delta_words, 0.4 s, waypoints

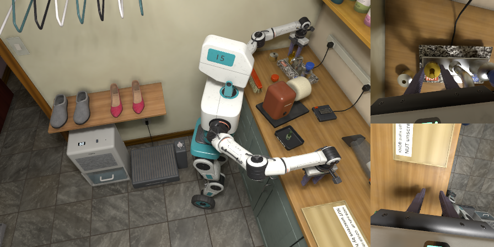R 547 1202 521, 0 100 0, -99 0 -17, 47. L 710 1217 1483, 0 100 0, 49 0 -87, 51. Base. Camera 1310, -4 80 60, 100 5 0

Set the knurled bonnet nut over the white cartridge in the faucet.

R right 0 tipaway 0 L down 3 ccw 24 open 15 B500500500
